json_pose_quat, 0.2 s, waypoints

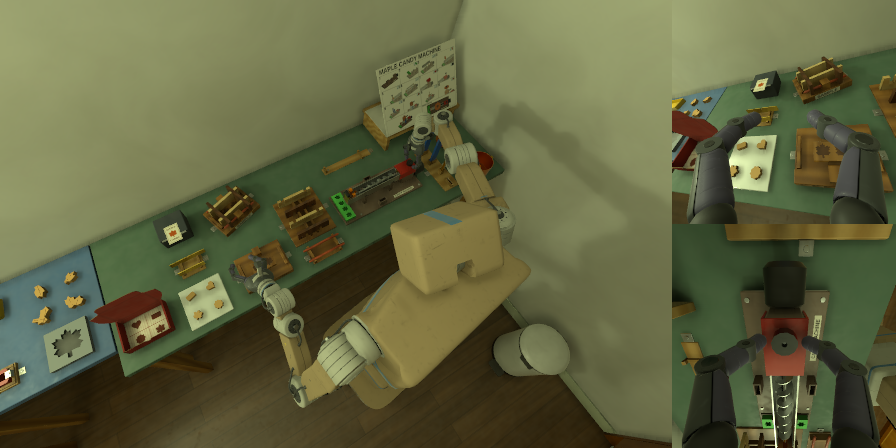R 485 -495 115, 1 -1 -100, -98 19 -1, 39, tips 0 -28 146, 0 28 146. L 481 339 240, 92 10 -37, -1 -96 -28, 51, tips 0 34 145, 0 -33 146. Base. Camera -12 334 1303, 35 -28 -89, -62 -78 1
{"right": {"position": [0.485, -0.495, 0.115], "rotation": [0.001, -0.636, 0.772, -0.005], "gripper": 0.039, "thumb": [0.000, -0.028, 0.146], "index": [0.000, 0.028, 0.146]}, "left": {"position": [0.481, 0.339, 0.240], "rotation": [0.115, -0.823, 0.082, -0.550], "gripper": 0.051, "thumb": [0.000, 0.034, 0.145], "index": [0.000, -0.033, 0.146]}, "base": [0.000, 0.000, 0.000]}

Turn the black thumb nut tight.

{"right": {"position": [0.484, -0.493, 0.115], "gripper": 0.040, "thumb": [0.000, -0.029, 0.146]}, "left": {"rotation": [0.114, -0.824, 0.082, -0.549], "index": [0.000, -0.034, 0.146]}}
